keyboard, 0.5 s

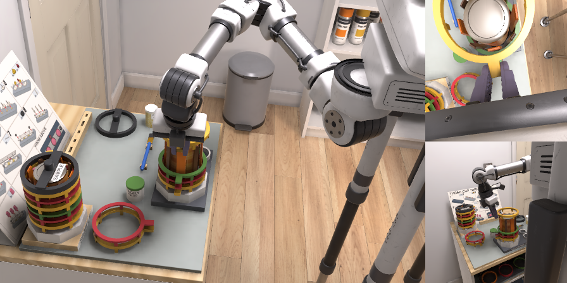R -13 780 895, 3 96 29, 100 0 -9, 15. Base. Camera 1005, 5 64 76, 100 -8 0

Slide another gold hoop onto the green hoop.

> f18 w1 x15
